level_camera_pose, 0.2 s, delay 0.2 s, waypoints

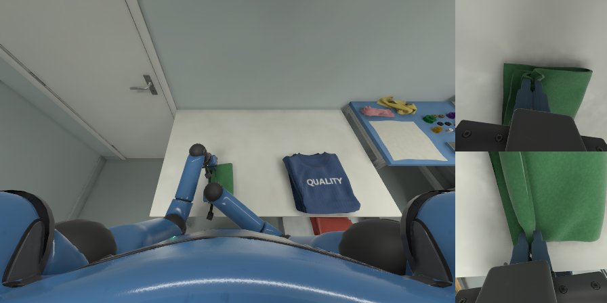R -69 797 221, -7 99 16, 100 6 4, 8. L -80 796 398, 25 96 11, 97 -25 1, 5. Base. Head 0 57. Camera 1632, 0 84 54, 100 0 0
R483699305493599516600506504008 L480699349525596511597475501005 B500500500 E500500

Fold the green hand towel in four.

R483700305494599515600505505027 L480699349524596511597475501024 E501500
